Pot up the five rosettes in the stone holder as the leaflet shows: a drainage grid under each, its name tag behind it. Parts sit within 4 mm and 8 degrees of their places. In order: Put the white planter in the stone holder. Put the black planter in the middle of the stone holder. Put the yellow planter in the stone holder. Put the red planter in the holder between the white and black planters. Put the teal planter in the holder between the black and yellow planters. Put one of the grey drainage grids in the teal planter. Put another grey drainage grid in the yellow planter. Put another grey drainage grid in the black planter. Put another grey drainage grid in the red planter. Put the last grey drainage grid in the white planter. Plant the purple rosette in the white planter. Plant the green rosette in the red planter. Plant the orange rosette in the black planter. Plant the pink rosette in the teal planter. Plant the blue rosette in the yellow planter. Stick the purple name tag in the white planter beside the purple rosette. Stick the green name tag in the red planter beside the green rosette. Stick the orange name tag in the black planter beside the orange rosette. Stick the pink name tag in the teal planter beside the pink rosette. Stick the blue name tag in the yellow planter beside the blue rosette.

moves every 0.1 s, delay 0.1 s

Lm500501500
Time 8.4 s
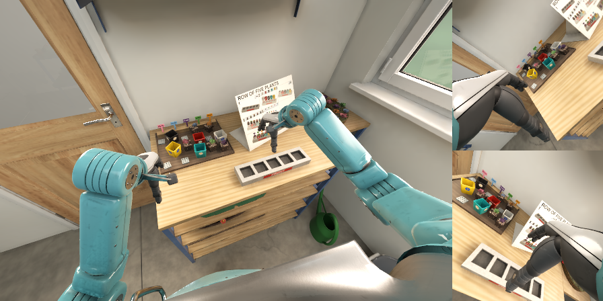C548 R538605362500600500475500597096t515488623i521606624m504606625e592588294 L451602315500600500525500403096t515512623i521394624m504394625e435608248 E486548

R503497493500502500500 Lt500494501i500506501m500506500
R507492482500505500500 Lt500489501i500511501m500512500
R511486470500509500500 Lt500489501i500512501m500512500
R514482461500512500500 Lt500496500i500502500m499500500
R516481457500514500500 Lt500490501i500505501m500502500
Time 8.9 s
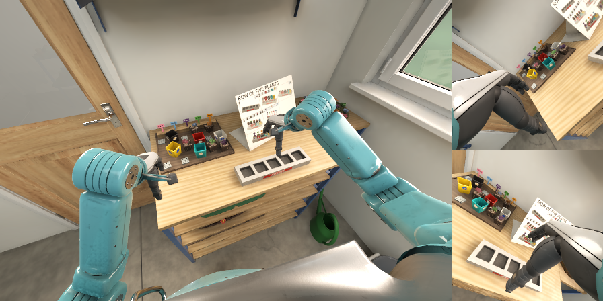C548 R542600351500600501487499599096t515488623i521606624m504606625e597588289 L451602315500600500525500403081t515501624i521406626m504405625e435608248 E486548

R515481456499515500500e516493492 Lt500498500i500502500m500503500
R514483462499512499500e519484498 Lt500497500
R511487470499509499500e519482500 Li500501499m500504500
R507492482e512487501 Lt500494500i500502500
R503497493499502500500e505494501 Lt500484500i500509501m500506500
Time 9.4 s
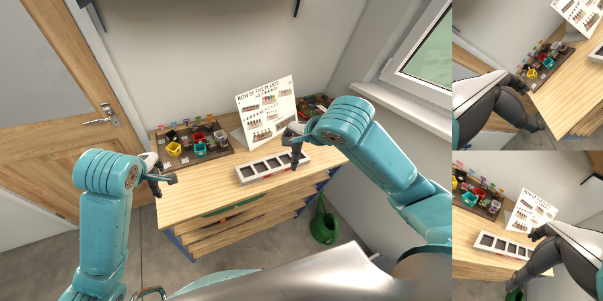C548 R549592333500600501506499600096t515488623i521606624m504606625e606582287 L451602315500600500525500403071t515495625i521409625m504409625e435608248 E486548

Lt500498500i500502500m500501500
Lt500506500i500498500
Li500496499
hold
hold
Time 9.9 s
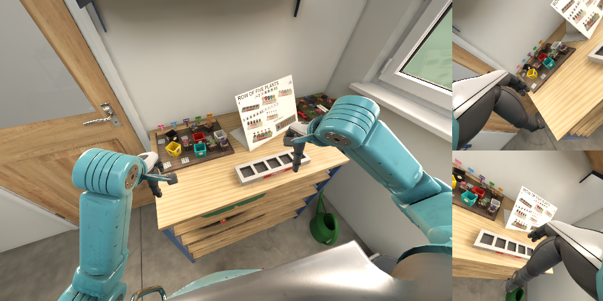C548 R549592333500600500506500600096t515488623i521606624m504606625e606582287 L451602315500600500525500403071t515496625i521410625m504410625e435608248 E486548

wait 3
B500500499
B502500493
B506499483
R500500500 B510498471
B513497460
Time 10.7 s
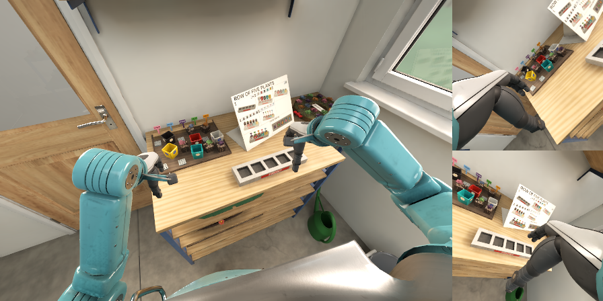C548 R549592333500600500506500600096t515488623i521606624m504606625e606582287 L451602315500600500525500403071t515496625i521410625m504410625e435608249 E486548

B516496451
B519496443
B521495436
B523495430
B524494426
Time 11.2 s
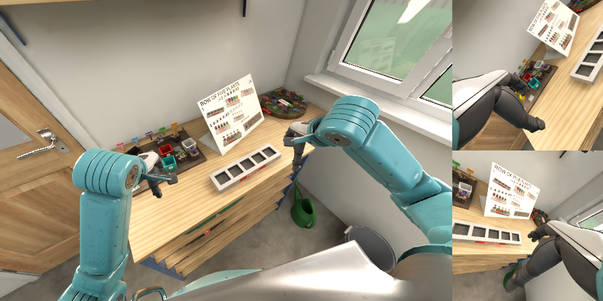C548 R549592333500600500506500600096t515488623i521606624m504606625e606582287 L451602315500600500525500403071t515496625i521410625m504410625e435608248 E486548

B525494425
B525494425
B524494426
B523494429
B521495434
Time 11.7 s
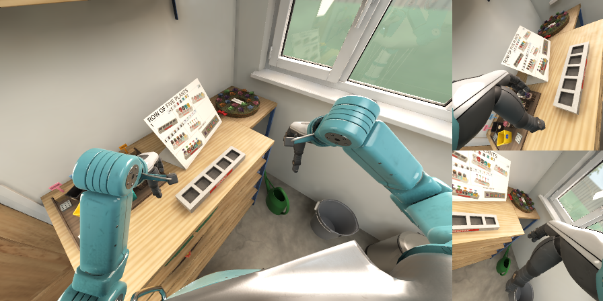C548 R549592333500600500506500600096t515488623i521606624m504606625e606582287 L451602315500600500525500403071t515496625i521410625m504410625e435608248 E486548

B519496441
B517496449
B514497459
B510498469
B507499479
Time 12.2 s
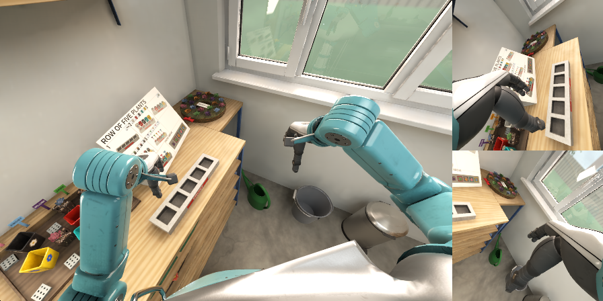C548 R549592333500600500506500600096t515488623i521606624m504606625e606582286 L451602314500600500525500403071t515496625i521410625m504410625e435608248 E486548

B503500491
hold
hold
hold
hold
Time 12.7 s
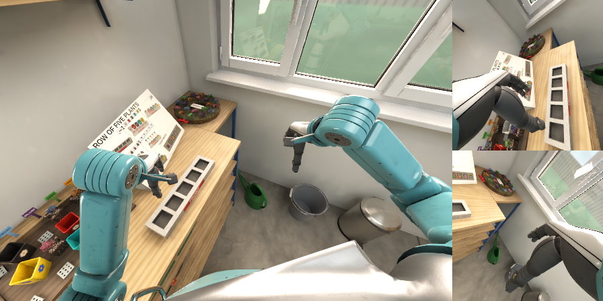C548 R549592333500600500506500600096t515488623i521606624m504606625e606582287 L451602315500600500525500403071t515496625i521410625m504410625e435608249 E486548

hold
hold
hold
R500501500
R500504500e500503500 Le514504500
R500506500e500506501 Le527507500
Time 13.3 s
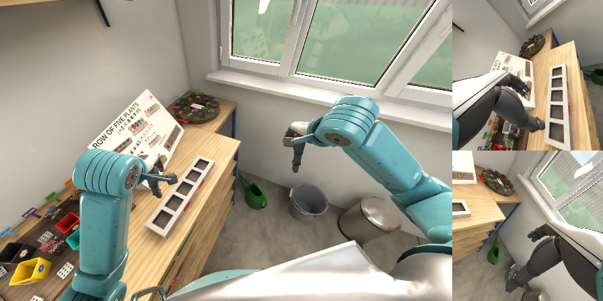C548 R549592333500600500506500600096t515488623i521606624m504606625e606582287 L451602315500600500525500403071t515496625i521410625m504410625e437608248 E486548

R500505501e499506501 Le527507501
R500503501e499504501 Le517504501
hold
hold
hold
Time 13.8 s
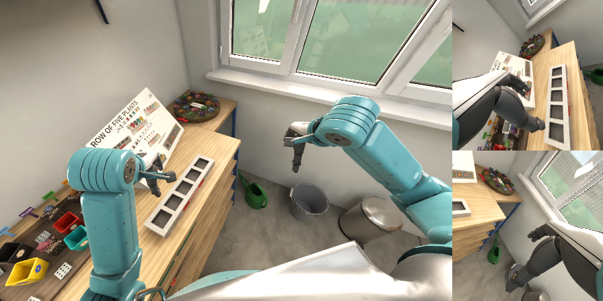C548 R549592333500600500506500600096t515488623i521606624m504606625e606582287 L451600314500600500525500403071t515496625i521410625m504410625e445608248 E486548

hold
E504500
E523502
E553505
E587508
E612510
E623510
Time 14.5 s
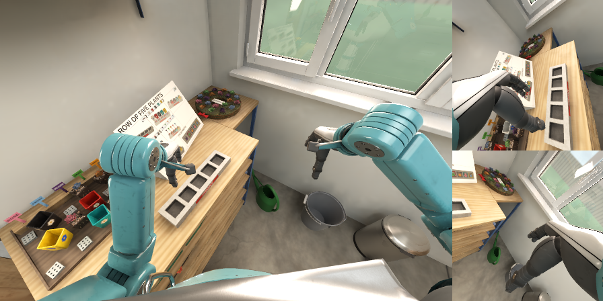C549 R573591317500600500531500595096t515488623i521606624m504606625e616582259 L473600324500600500500500400071t515496625i521410625m504410625e451608262 E500549

E618510
E596508
E562505
hold
hold
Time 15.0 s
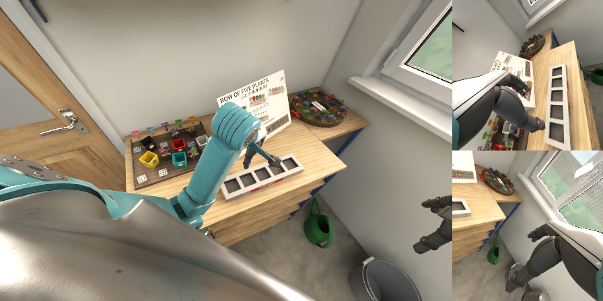C551 R606590269500600500575500566096t515488623i521606624m504606625e614581196 L524599325500600500449500414071t515496625i521410625m504410625e473607283 E531552

hold
hold
hold
hold
L493506511500496499500t500501499i500502500m500502500e488501509
L485512523499492499500t500498499i500503500m500503500e474502519
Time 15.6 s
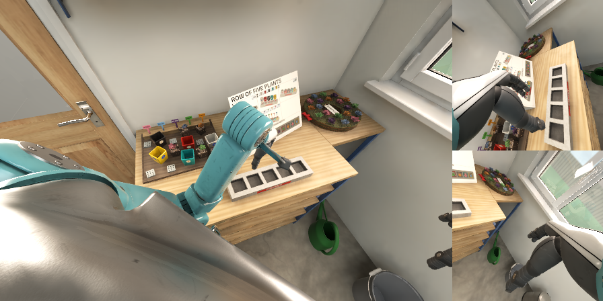C552 R607590266500600500577500564096t515488623i521606624m504606625e613581194 L525600326500600500449500414071t515496625i521411625m504411625e472607285 E532552

L477517534499488498500t500501500i500501500m500501500e464501525
L474519539499484497500t500495500i500505500m500503500e459499526
L473520540499482497500t500497500i500501500m500501500e460497523
L474519539499482497500e470497513
L475519537499482497500e482500503
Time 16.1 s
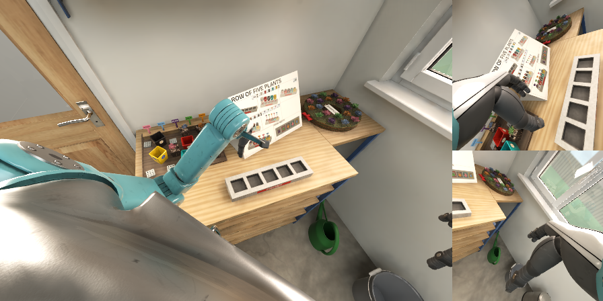C552 R607590266500600500577500564096t515488623i521606624m504606625e613581193 L512610346505600498475500403064t515493624i521414625m504414625e453607296 E532552

L476519536500482497500e489501499
L476518535500482497500
L476518535501482497500
L476518535501482497500
L476518536501482497500
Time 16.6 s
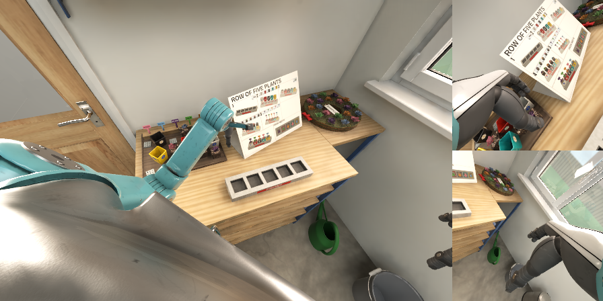C552 R607590266500600500577500564096t515488623i521606624m504606625e613581193 L500619365511599500508499400064t515493624i521414625m504414625e450607296 E532552

L476519538501482497500
L475520539501482497500
L474521539502482498500
L475522537502484498500
L482521527502489498500
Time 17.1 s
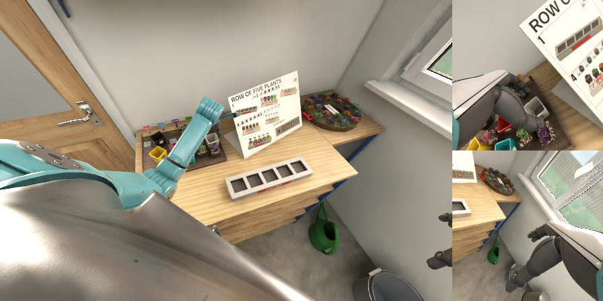C552 R607590266500600500577500564096t515488623i521606624m504606625e613581193 L486630386515599506539499408065t515493624i521414625m504414625e451605301 E532552

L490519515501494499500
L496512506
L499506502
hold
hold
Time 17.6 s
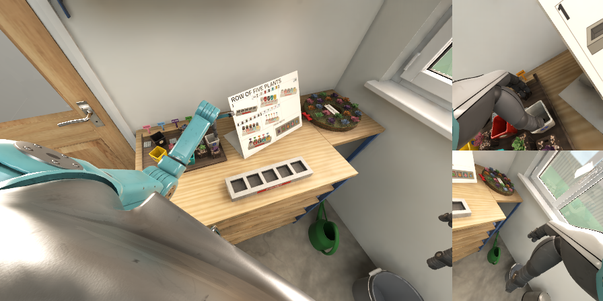C552 R607590266500600500577500564096t515488623i521606624m504606625e613581193 L483636390516598507544500410065t515493624i521414625m504414625e451604302 E532552

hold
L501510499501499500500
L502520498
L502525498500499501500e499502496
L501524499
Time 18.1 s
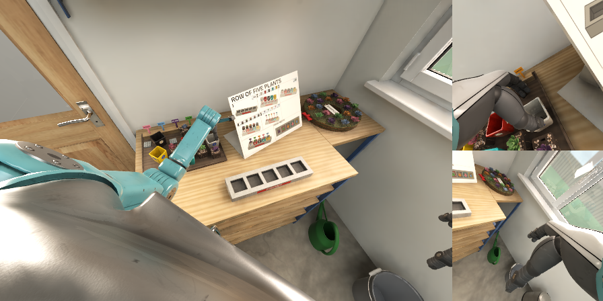C552 R607590266500600500577500564096t515488623i521606624m504606625e613581194 L484643390515599508545500411065t515493624i521414625m504414625e451605300 E532552

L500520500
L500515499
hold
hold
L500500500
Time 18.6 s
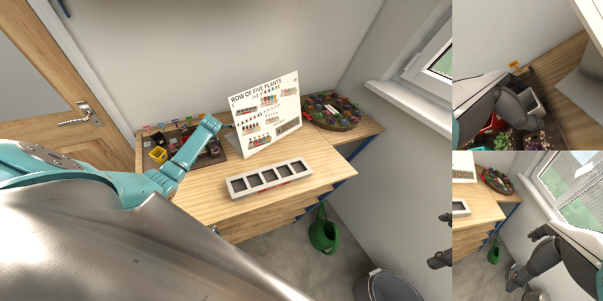C552 R607590266500600500577500564096t515488623i521606624m504606625e613581193 L484649390515599508545501411065t515493624i521413625m504413625e451605299 E532552

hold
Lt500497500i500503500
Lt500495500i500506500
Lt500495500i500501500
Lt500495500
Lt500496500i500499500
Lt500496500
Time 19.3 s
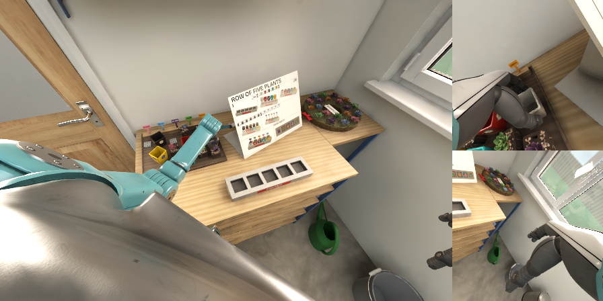C552 R607590266500600500577500564096t515488623i521606624m504606625e613581193 L484649390515599508545501411057t516485624i521414625m504413625e451605299 E532552

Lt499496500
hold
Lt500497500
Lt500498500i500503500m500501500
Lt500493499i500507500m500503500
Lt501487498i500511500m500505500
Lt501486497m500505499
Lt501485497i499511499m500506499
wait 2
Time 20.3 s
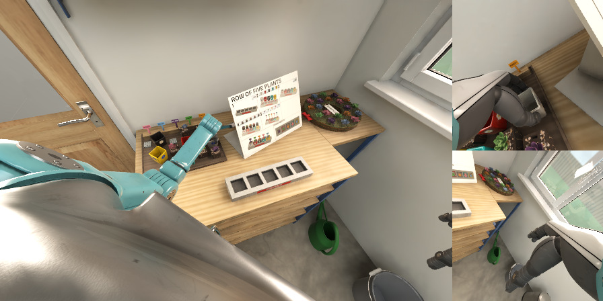C552 R607590266500600500577500564096t515488623i521606624m504606625e613581193 L484649390515599508545501411051t515482624i521417625m504415625e451605299 E532552

L500489500
L501476499
L502462497
L504456492500502500500
L511462478
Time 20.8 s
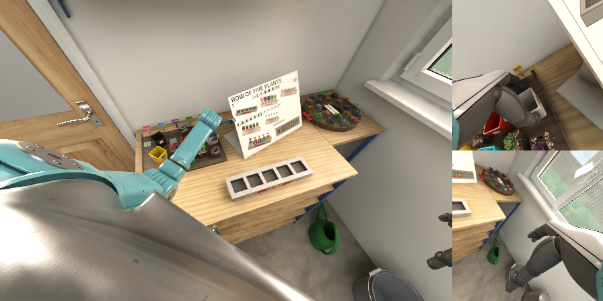C552 R607590266500600500577500564096t515488623i521606624m504606625e613581193 L484638388515598508545501411051t515482624i521417625m504416625e451605300 E532552

L518473465500502500500e496505490
L523486455500503500500e491507486
L524495452500504500500e494508482
L525500451499504500500e494506483
L526500451499503500500e497505484
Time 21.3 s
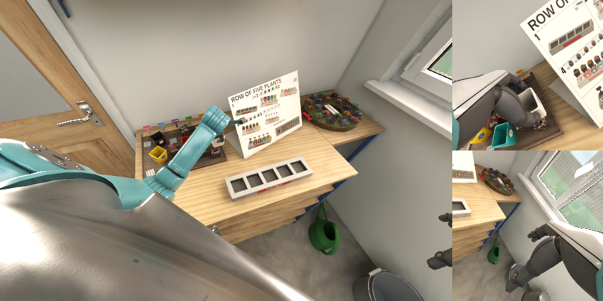C552 R607590266500600500577500564096t515488623i521606624m504606625e613581193 L495628368516598508540501408051t515482624i521417625m504416625e449608292 E532552

L525500451499503500500e498504487
L526501451499503500500e499504488
L525502451500503500500e504505485
L525504452500503500500e508506480
L523511455499503500500
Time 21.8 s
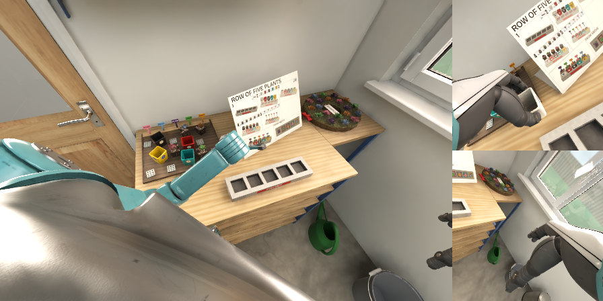C552 R607590266500600500577500564096t515488623i521606624m504606625e613581193 L508628342516598508535502406051t515482624i521417625m504416625e450611283 E532552

L519520462499503500500
R500500500 L511525477
L504523492
L501516499
L500508500
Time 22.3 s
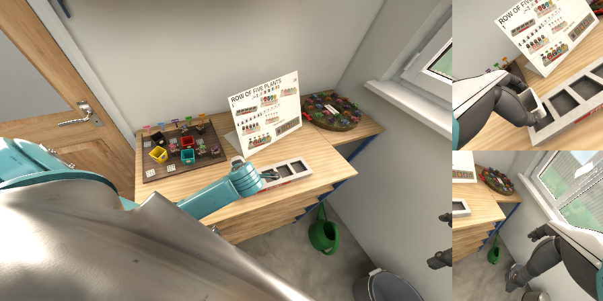C552 R607590266500600500577500564096t515488623i521606624m504606625e613581193 L515639329516598507532501405051t515482624i521417625m504416625e450613275 E532552

hold
hold
hold
L501507500498498502500
L503514499496496503500
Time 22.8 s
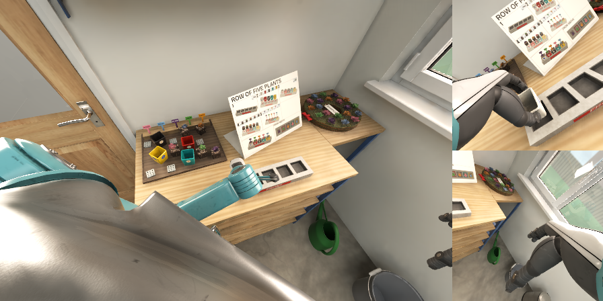C552 R607590266500600500577500564096t515488623i521606624m504606625e613581193 L515641329515599506533500406051t515482624i521417625m504416625e450613275 E532552

L503516499497496502500
L501514499
L499510499e497500501
L499507500
L500504500
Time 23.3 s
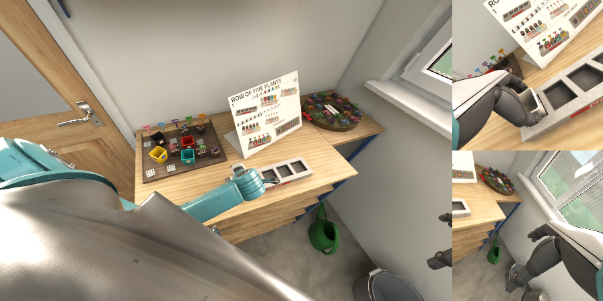C552 R607590266500600500577500564096t515488623i521606624m504606625e613581193 L515647328513599504537498407051t515482624i521417625m504416625e452613275 E532552

hold
hold
L500502501499501500500
hold
hold
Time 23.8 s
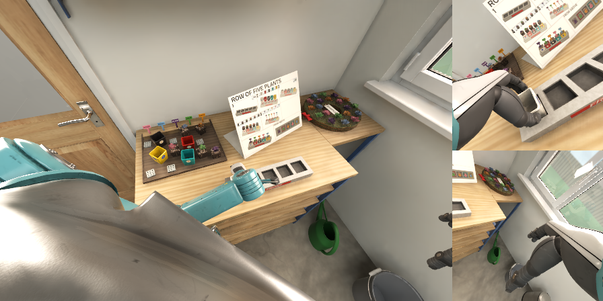C552 R607590266500600500577500564096t515488623i521606624m504606625e613581194 L515647328513599503536498407051t515483624i521418625m504416625e451613275 E532552

Lt500488499i500507500m500503500
Lt500496500i500502500m500501500
Lt500501500i500499500m500499500
hold
Lt501501500i500498500m500498500
Lt501502500i500497500m500497500
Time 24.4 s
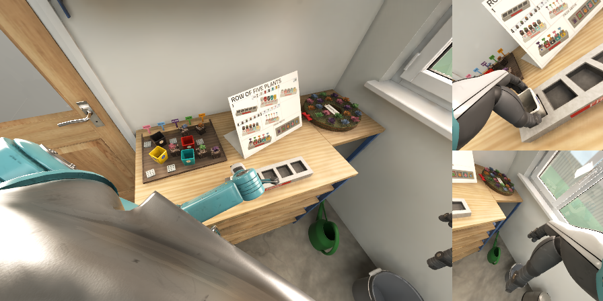C552 R607590266500600500577500564096t515488623i521606624m504606625e613581193 L515648328513599503536498407055t514485624i521416625m504415625e451613275 E532552

Lt501507500i500494500m500494500
Lt500511500i500494500m500494500
Lt500509500i500497500m500497500
Lm501500500
L500498499
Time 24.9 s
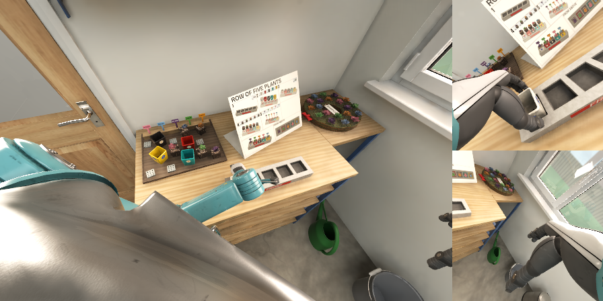C552 R607590266500600500577500564096t515488623i521606624m504606625e613581193 L515648328513599503536498407071t515495624i521410625m504409625e451613275 E532552

L500485500m500501500
L498472501500499500500
L487466509500498501500
L474468517500497502500
L462479524499496502500e482497515
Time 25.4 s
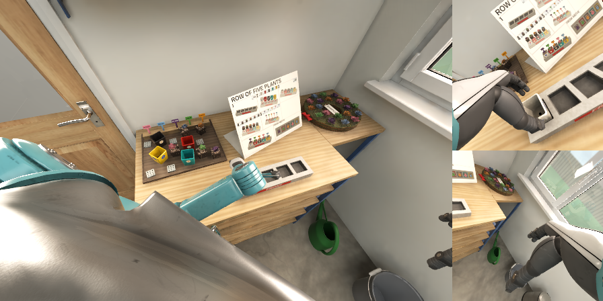C552 R607590266500600500577500564096t515488623i521606624m504606625e613581194 L511636331513599503538498407072t515496624i521410625m504410625e451612278 E532552

L456491528499495502500e474497514
L454498529499495502500e472496511
L453500529500495502500e472495508
L453500530500494502500e473494508
L453500529500494502500e475493509
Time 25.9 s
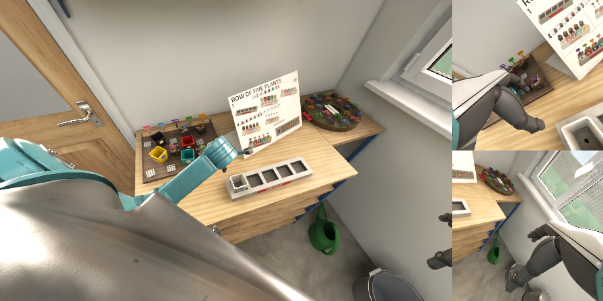C552 R607590266500600500577500564096t515488623i521606624m504606625e613581193 L488633346509600503546498411072t515496624i521410625m504410625e436610284 E532552

L454500529499494502500
L454500530499494502500
L453500530500494502500
L453500529500495502500
L454500529500495502500e480489511
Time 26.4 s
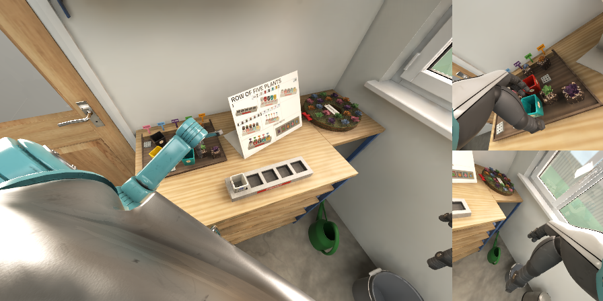C552 R607590266500600500577500564096t515488623i521606624m504606625e613581193 L462633362506600502555499417072t515496624i521410625m504410625e425606288 E532552

L454499529499494502500
L453499530499494502500
L453500530500495502500
L453500529500495502500
L454500529500495502500
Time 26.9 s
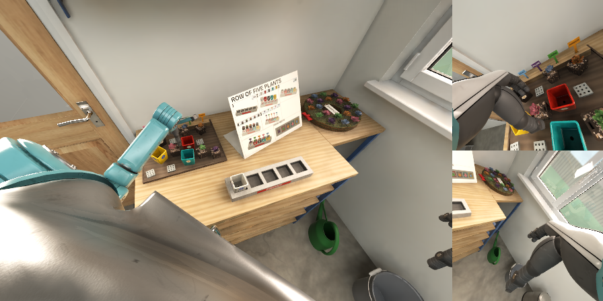C552 R607590266500600500577500564096t515488623i521606624m504606625e613581193 L437633377502600501563499423072t515496624i521410625m504410625e418600295 E532552

L454501529500495502500e489485517
L457503528500496502500
L468507520500497501500
L482511511
L492509505
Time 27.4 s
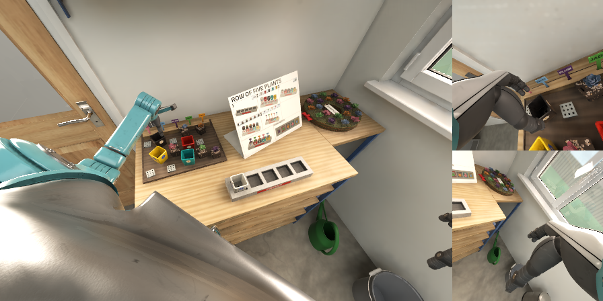C552 R607590266500600500577500564096t515488623i521606624m504606625e613581193 L417635390501600499569499427072t515496624i521410625m504410625e415594302 E532552

L497505502
L499502501500500501500
hold
hold
hold
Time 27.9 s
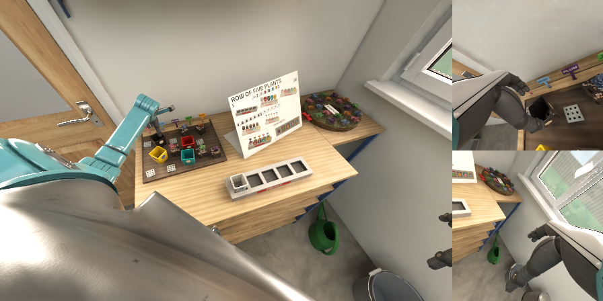C552 R607590266500600500577500564096t515488623i521606624m504606625e613581193 L415637391500600500569500428072t515496624i521410625m504410625e415594302 E532552

L500509498
L499519498
L499523498
L500522499501499499500
L501518499
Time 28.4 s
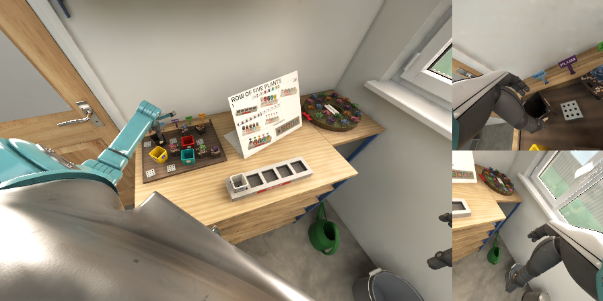C552 R607590266500600500577500564096t515488623i521606624m504606625e613581193 L415645391500600500569500428072t515496624i521410625m504410625e416596301 E532552

L500513500500500500500
hold
L500502500
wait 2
Lt500496500i500504500m500503500
Lt500494500i500506500m500505500
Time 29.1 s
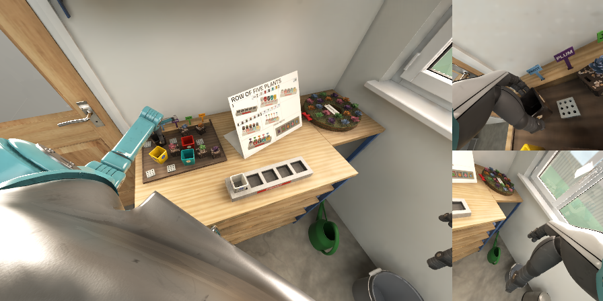C552 R607590266500600500577500564096t515488623i521606624m504606625e613581193 L415649391500600500569500428070t515496624i521411625m504411625e417597301 E532552

Li500506500m500505500
Lt500495500i500506500m500505500
Lt500495500i500505500m500505500
Lt500495500i500505500m500505500
Lt500501500i501505500m500505500
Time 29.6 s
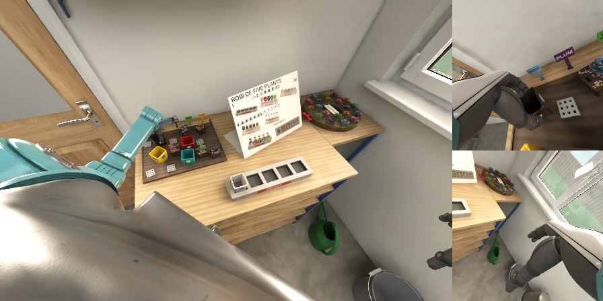C552 R607590266500600500577500564096t515488623i521606624m504606625e613581193 L415649391500600500569500428055t515488624i521420625m504419625e417597300 E532552

Li501500500m500505500
Lt500496500i500501500m501500500
Lt501488500i499504500m500500499
Lt501482498i499509499m500502499
Li500510499m500505499
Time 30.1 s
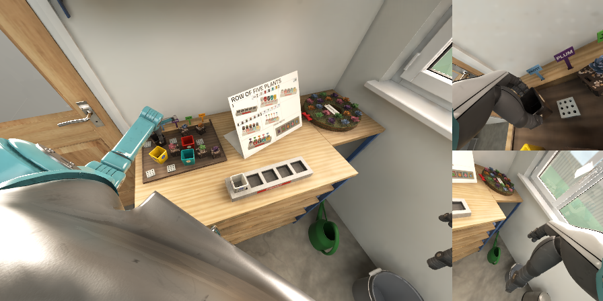C552 R607590266500600500577500564096t515488623i521606624m504606625e613581193 L415649391500600500569500428052t516486624i521420625m504420625e417597301 E532552

Lt500484498i500512499m500507500
Lm500507499
hold
Lt501484498
hold
L500498500
L500488500
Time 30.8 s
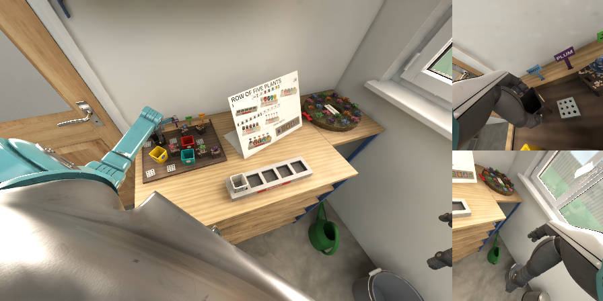C552 R607590266500600500577500564096t515488623i521606624m504606625e613581193 L415649391500600500569500428051t515487624i521421626m504421625e417597300 E532552

L501475500
L504462499500501500500
L510456496500502500500
L525462491500503500500e495497501
L540474485500504500500e503502499
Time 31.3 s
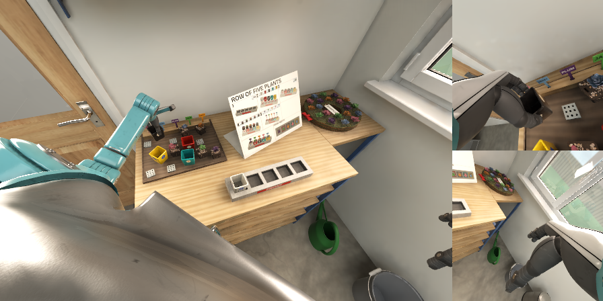C552 R607590266500600500577500564096t515488623i521606624m504606625e613581193 L420631389500600501567500426051t515487624i521421626m504421625e414595301 E532552

L548487482500505500500e511507498
L552496481500505500500e517510498
L553500480499505500500e520511498
L553500480499504500500e521511500
L552500481500504500500
